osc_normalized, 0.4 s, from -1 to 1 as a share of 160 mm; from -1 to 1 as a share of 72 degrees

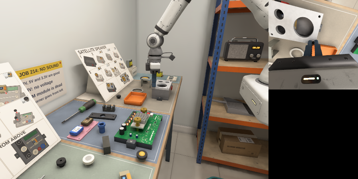R 576 -44 81, 0 1 -100, -31 95 0, 8. Base. Camera 397 748 357, 32 -88 -35, -94 -34 -1

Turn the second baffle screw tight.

[-0.002, -0.002, -0.002, 0.002, 0.001, 0.245, 0.59, 0.000, 0.000, 0.000]
